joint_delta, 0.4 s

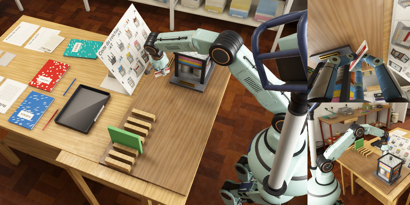R joints -5 41 67 -18 63 46, 620 -14 115, 5 -26 -96, 83 -52 19, 1, tips 0 -13 146, 5 3 146, -6 3 146. Torso joints 276. Base. Camera -40 807 1257, 40 -44 -80, -79 -61 -6

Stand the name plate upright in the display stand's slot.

R483422646452441735499t500512494i484491489m515492489 B500500500
